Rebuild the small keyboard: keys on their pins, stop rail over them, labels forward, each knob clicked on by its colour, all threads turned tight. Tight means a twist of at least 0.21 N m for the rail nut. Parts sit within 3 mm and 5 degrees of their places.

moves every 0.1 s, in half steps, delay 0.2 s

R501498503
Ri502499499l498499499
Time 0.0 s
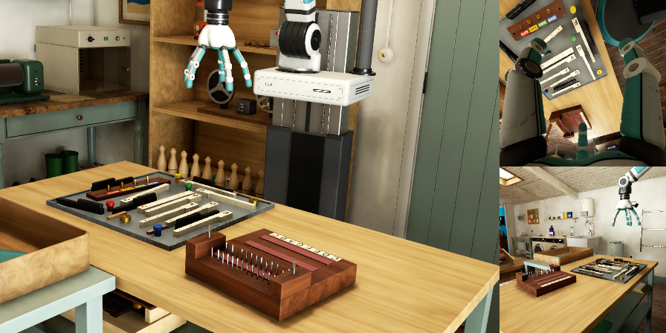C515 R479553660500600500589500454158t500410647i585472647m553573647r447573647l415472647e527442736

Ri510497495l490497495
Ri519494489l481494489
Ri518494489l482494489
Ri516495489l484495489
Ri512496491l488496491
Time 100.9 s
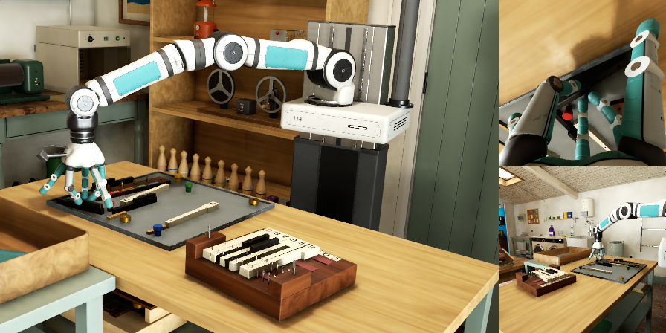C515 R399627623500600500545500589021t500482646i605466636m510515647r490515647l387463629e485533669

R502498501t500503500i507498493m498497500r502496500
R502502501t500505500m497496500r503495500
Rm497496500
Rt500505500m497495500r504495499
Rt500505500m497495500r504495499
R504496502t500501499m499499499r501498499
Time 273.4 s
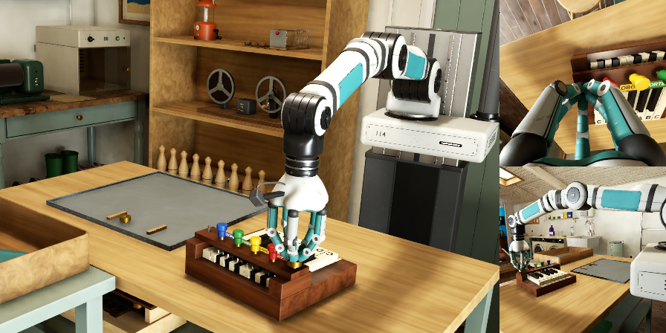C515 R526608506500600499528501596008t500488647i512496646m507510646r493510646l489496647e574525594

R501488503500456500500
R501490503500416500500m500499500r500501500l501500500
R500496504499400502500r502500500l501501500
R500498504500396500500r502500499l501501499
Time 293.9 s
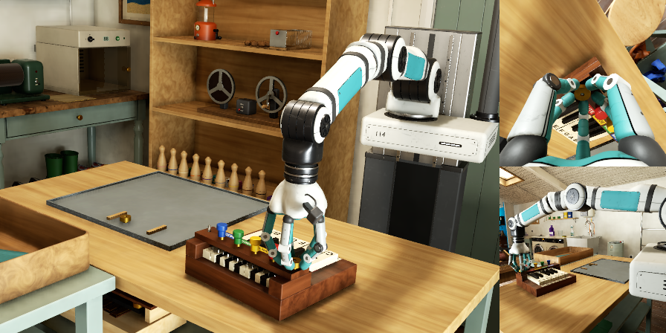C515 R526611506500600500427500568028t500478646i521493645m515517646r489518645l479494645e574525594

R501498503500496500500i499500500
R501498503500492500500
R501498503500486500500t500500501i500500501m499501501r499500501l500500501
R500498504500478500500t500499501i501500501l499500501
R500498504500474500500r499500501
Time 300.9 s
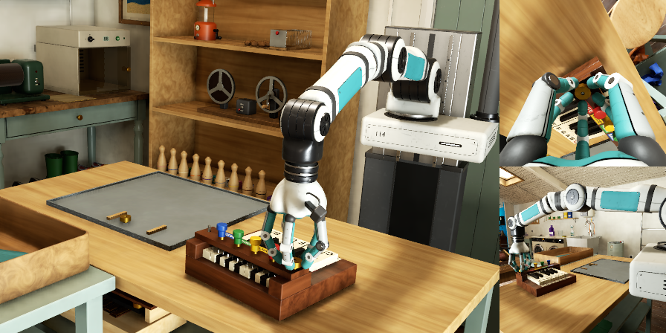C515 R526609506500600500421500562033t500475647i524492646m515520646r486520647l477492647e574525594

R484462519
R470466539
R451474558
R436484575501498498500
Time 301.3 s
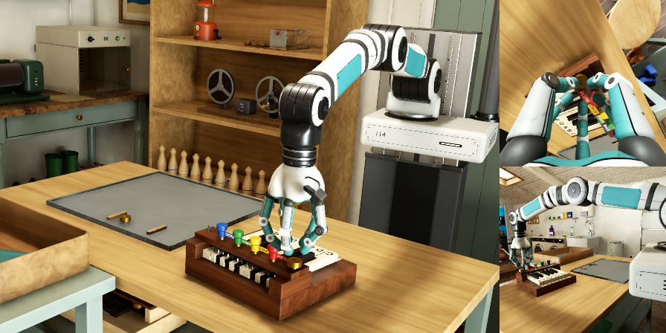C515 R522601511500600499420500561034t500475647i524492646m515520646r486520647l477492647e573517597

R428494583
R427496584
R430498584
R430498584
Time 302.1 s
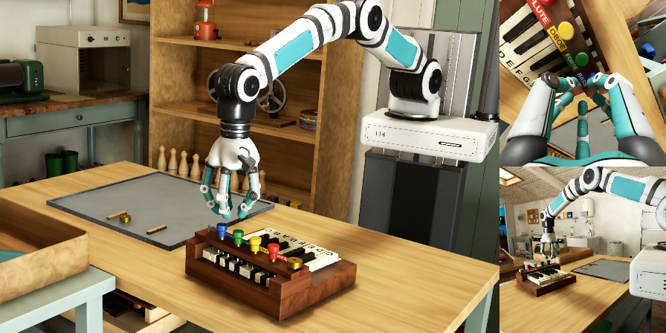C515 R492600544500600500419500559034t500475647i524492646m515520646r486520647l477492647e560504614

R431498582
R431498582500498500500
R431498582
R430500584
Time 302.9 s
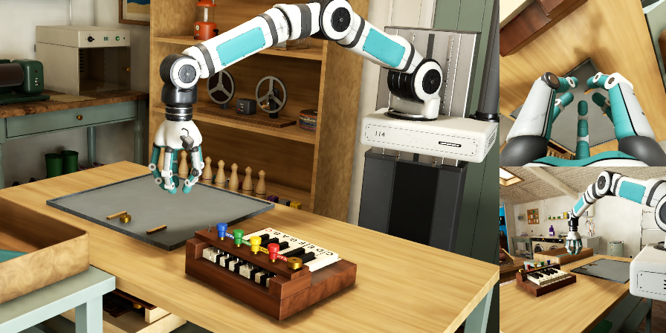C515 R461600580500600499419501559034t500475647i524492646m515520646r486520647l477492647e545508629

R481498524
hold
hold
hold
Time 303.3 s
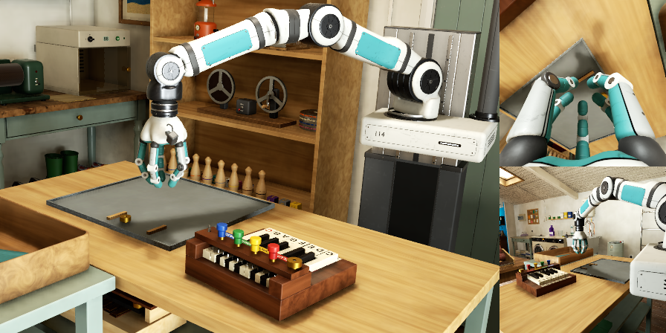C515 R455601586500600500419501559034t500475647i524492646m515520646r486520647l477492647e543511632

hold
hold
R504496500
hold
hold
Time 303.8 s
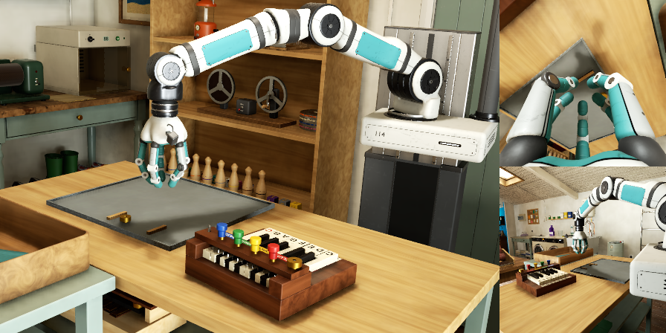C515 R456601586500600500419500559034t500475647i524492646m515520646r486520647l477492647e543511632

R503498499
hold
B500499500
B499492500
B497479500
B494465500
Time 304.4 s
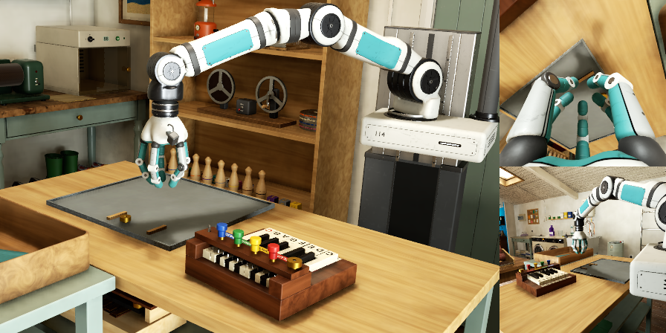C515 R455600586500600500419500559034t500475647i524492646m515520646r486520647l477492647e542511632

B492455500
B492451499
B492452499
B493458500
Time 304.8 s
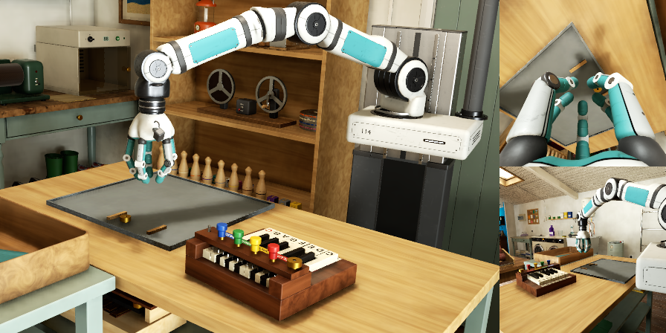C515 R440601597500600500419500559034t500475647i524492646m515520646r485520647l477492647e527511643

B495468500
B498482500
hold
hold
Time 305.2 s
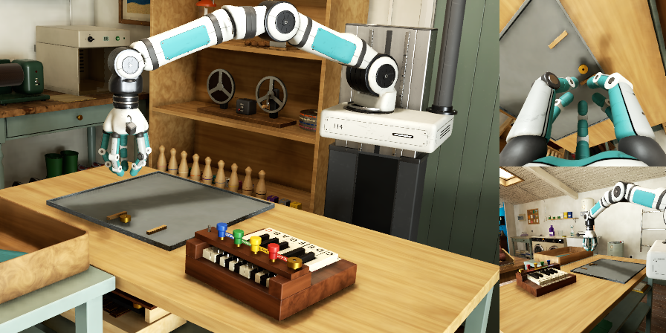C515 R427601606500600499419501559034t500475647i524492646m515520646r485520647l477492647e515510652

hold
hold
hold
hold
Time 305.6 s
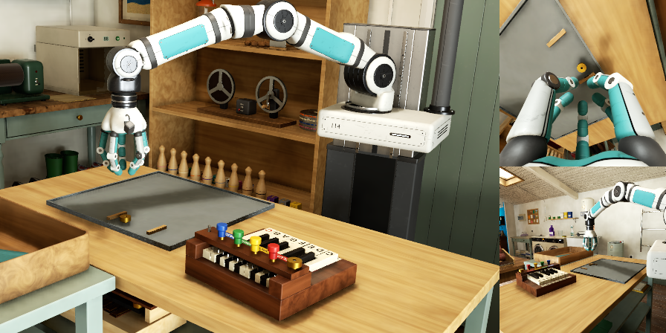C515 R429600605500600500419500559034t500475647i524492646m515520646r485520647l477492647e516511652

hold
hold
R507514499
R511532496500498500500
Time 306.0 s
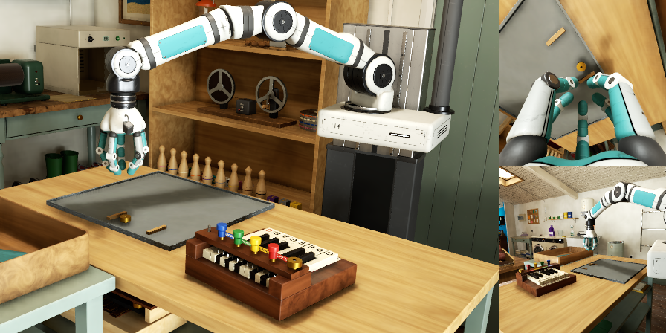C515 R428601606500600500419500559034t500475647i524492646m515520646r485520647l477492647e515511652

R511554496
R507570499
R504580500
R503576499
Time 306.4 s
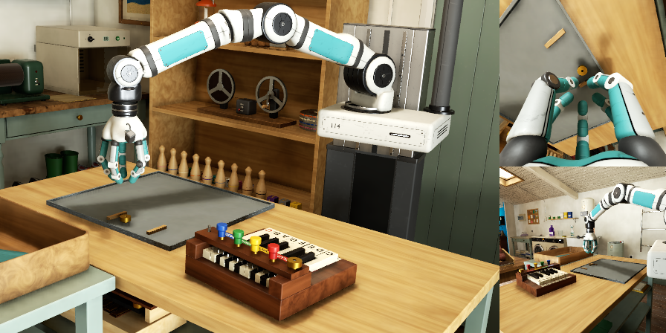C515 R430612605500600500419500558034t500475647i524492646m515520646r485520647l477492647e514515650

R502560501
R502540501
R502518501
hold
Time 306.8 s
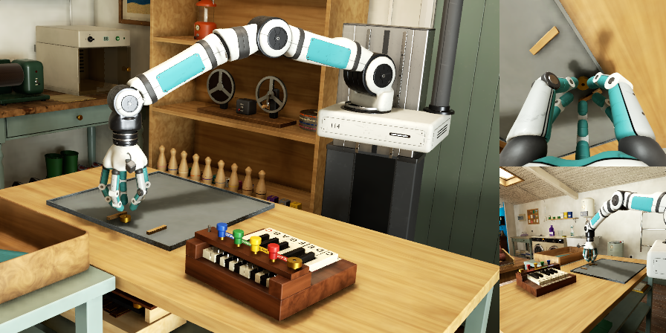C515 R430626605500600500419500558034t500475647i524492646m515520646r485520647l477492647e512523649

hold
R504506502
R504516502
R502518501
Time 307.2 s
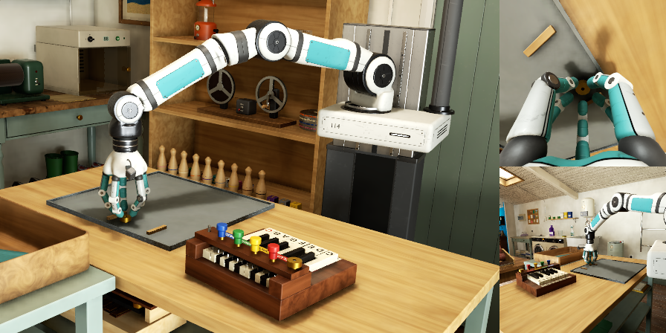C515 R430628605500600500419500558034t500475647i524492646m515520646r485520647l477492647e512523649

R500514500
R502508501
hold
hold
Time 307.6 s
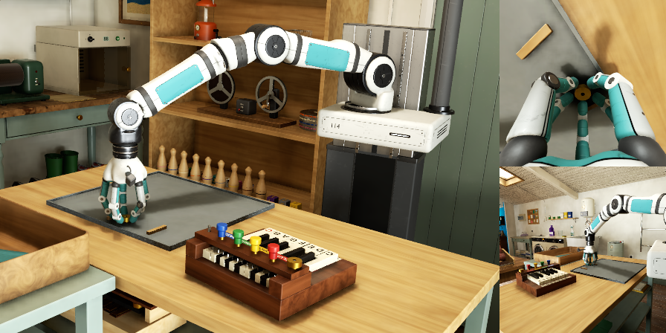C515 R430631605500600500419500558034t500475647i524492646m515520646r485520647l477492647e511526649

R504500502t500502500i499500500m499499500r501499500l502501500
R502502501t500505500i496501500m497496500r503496500l505502500
R502500501t500505500
Rt500505500i496501500m497496500r503496500l505502500
Rt500506500i496501500m497496500r503496500l505502500
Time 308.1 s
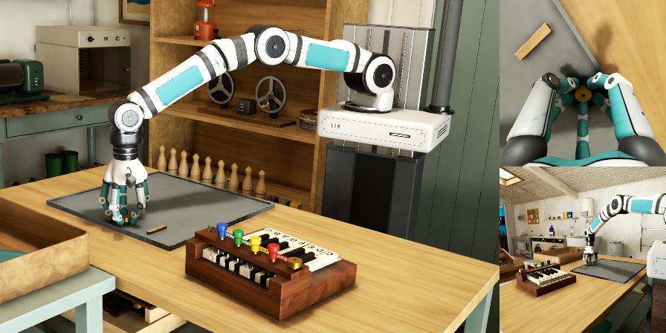C515 R430632605500600500419500558029t500478647i522493646m513518647r487518647l479493647e511526649

R502496501t500500499i496501501m500499500r500499500l505502500
R502492501t500500499i495502500m500500499l501500499
R502486501t500507497i494502497m495493496r505493496l508502496
R502476501t500513495i488504492m490487492r510487492l514504492
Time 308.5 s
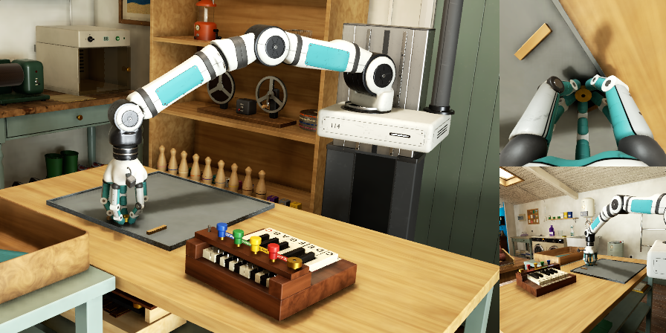C515 R430631605500600500419500558026t500480647i519494648m513517648r488517648l482495648e511526649

R504466502t500516493i483506488m488483489r513482488l520506488
R504450500502498501500
R505434498i483505490
R515418487500490500500m489483489l518507489
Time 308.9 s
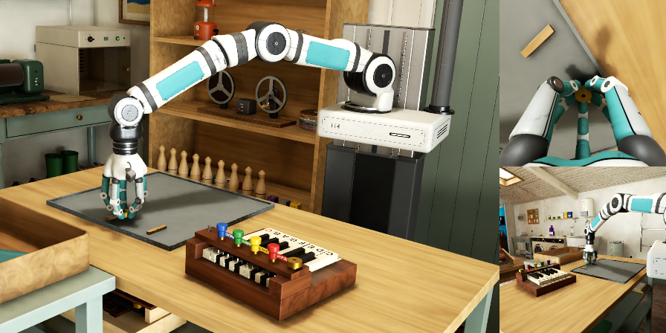C515 R430624605500600500418500558022t500482647i518495646m511517647r489516647l484494647e513521649

R527410477500482500500l517507489
R542414460500470500500
R552430448500460500500
R562446437500452500500
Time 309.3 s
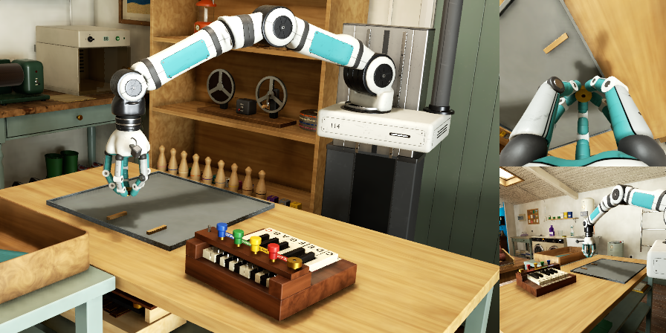C515 R435606599499600500411500546022t500482647i518495646m511517647r489516647l484495647e518509648

R568460431501448498500
R571474428501444498500
R572484426500442500500i483504490m490482489r511483489l517508489
R572490426500442500500
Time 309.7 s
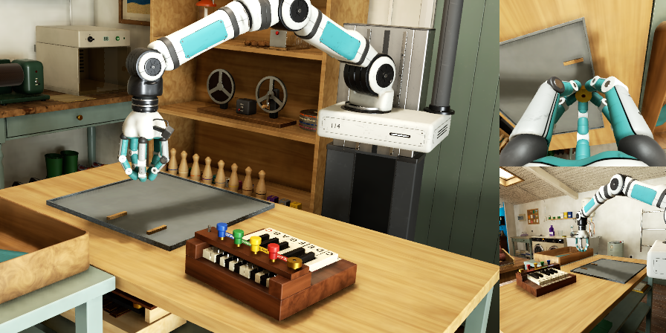C515 R449598584500600500400500508022t500482647i518495646m511517647r489516647l484495647e526502643

R572496426500444500500
R572498426498444499500
R572500426498442499500
R572504426500442500500
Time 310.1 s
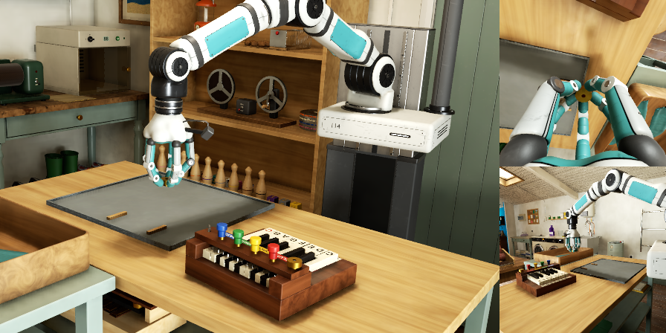C515 R463597570499600500405500470022t500482647i518494646m512516647r490516647l484495647e533500636

R572510426500444500500
R568516431500446500500
R560524438500452500500
R540532460498468499500
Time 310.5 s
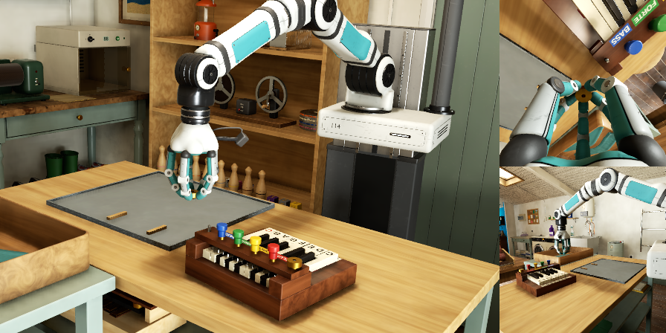C515 R480599551499600501430500428022t500482647i518494646m512516647r490516647l484495647e540504628

R520536483498484499500
R505520498
R501504503t500514492i483506490m490484490r509482489l517506489
hold
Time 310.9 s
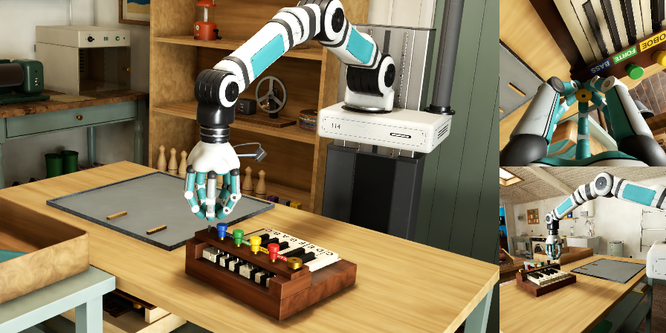C515 R486606545499600500443500418022t500482647i518494646m512516647r490516647l484495647e541508624

R499498502
hold
hold
R498502504
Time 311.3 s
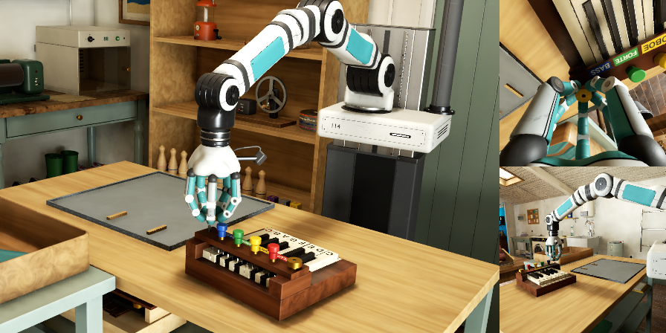C515 R486606545500600500442500418022t500482647i518495646m511516647r489516647l484495646e541508624

R496504503
R496506503
R498504504m491483490l517508490
R501506503
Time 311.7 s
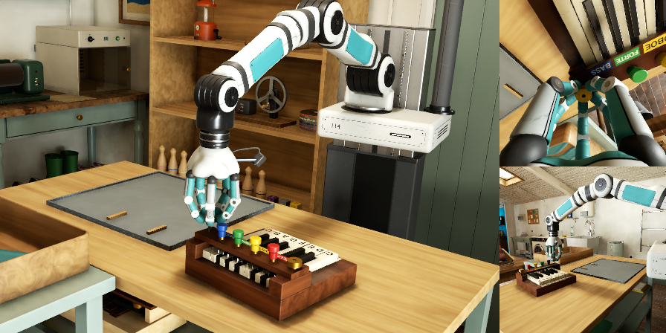C515 R485607545500600500442500418022t500482647i518495646m511516647r489516647l484495646e541509624

R501508503
R499508502
R501508503
R501506503
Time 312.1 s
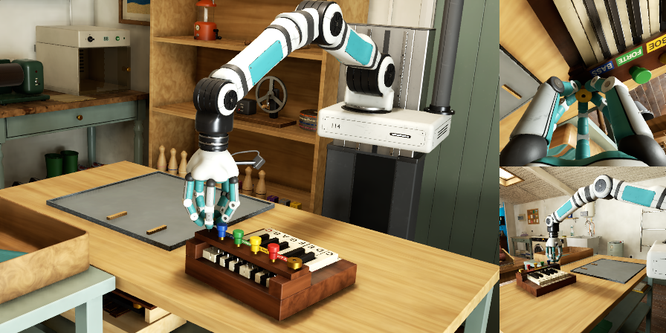C515 R485609545500600500442500418022t500482647i518495646m511516647r489516647l484495647e541510623

R501504503
R501504503
R501504503
R501498503
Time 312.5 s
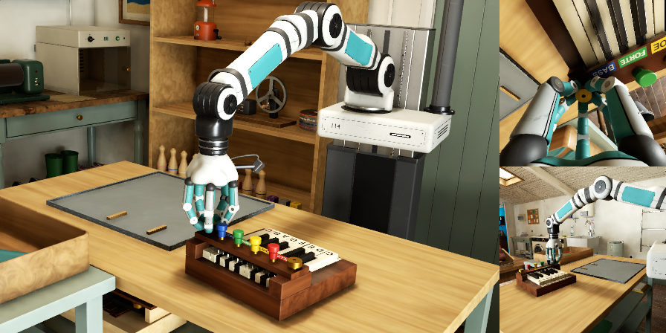C515 R485611545499600500442500418022t500482647i518495646m511516647r489516647l484495647e540510623

hold
hold
hold
hold
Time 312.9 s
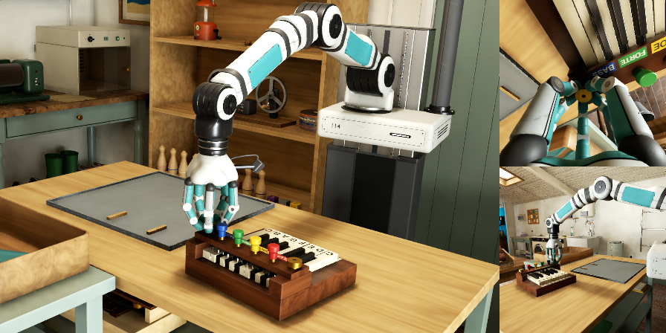C515 R485610545500600500442500418023t500482647i518495646m511517647r489517647l483495647e540511623

hold
Rt500510495i486504492m493486492r509486491l514507492
Rt500504498i494501497m497494497r503494497l505503497
Rt500499500i501500500m500501500r499500500l499500500
hold
Rt500499500i501500500m501500500r500500499
Rm501500500r500500499l500500499
Rt500497500i502499500m502501500r499502500l498499500
Rt500496500i504499500m503503500r498503500l496499500
R502498501i503499500r498503500l496499500
Rm501501500r499501500l496499500
Ri500499500m500499500l498499500
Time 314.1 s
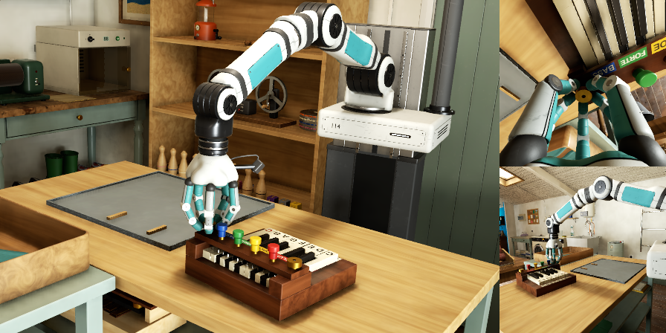C515 R485611545500600500442500418031t500477647i522494646m514520647r487520647l480494647e541511623

hold
R501496503r500499499
R501490503
R499482502
R499476502
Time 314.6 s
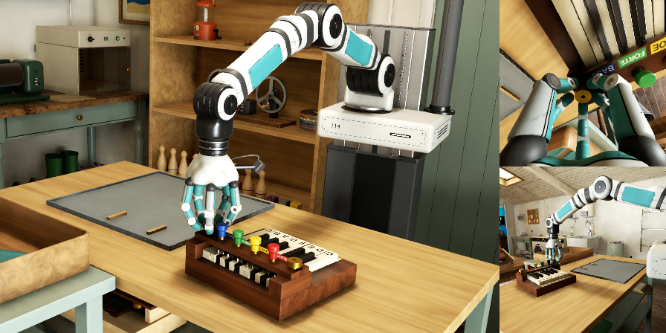C515 R485610545500600500442500418032t500476647i523493646m514520647r486520647l477493647e541510623

R501472503
R501478503
hold
hold
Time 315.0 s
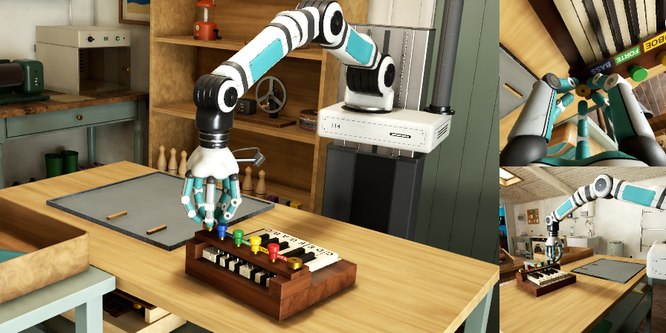C515 R485605545499600500442500418032t500476647i523493646m514520647r486519646l477493647e541508624

hold
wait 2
R498498504
R497498505
hold
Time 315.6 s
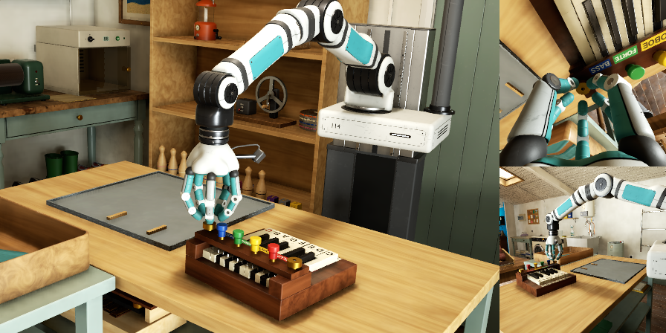C515 R485605545500600500442500418032t500476647i523493646m514520647r486519646l477493647e541508624

R501498503
hold
R501498503500496500500t500502499i499500500m498498499r500499500l502500499
R499498502501476498500t500506499i496501500m496495499r502497500l506501499
R500498500501452498500t500509500i492502501m495493500r504494501l509503500
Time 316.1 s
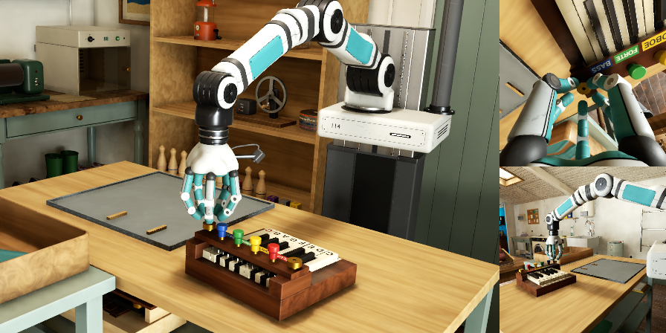C515 R485605545500600500443500418032t500477647i523493646m514519647r486519646l477493647e541508624

R500498500500440500500t500509500i490503500m496494500r506492500l510503500
R502498501500436500500t500504500i495502500r503496500l505502500
R501498503500436500500t500503500i495502499m497496499r504495499l504501499
R501500503500436500500t500503499i495502498m497496498r503496498l504501498
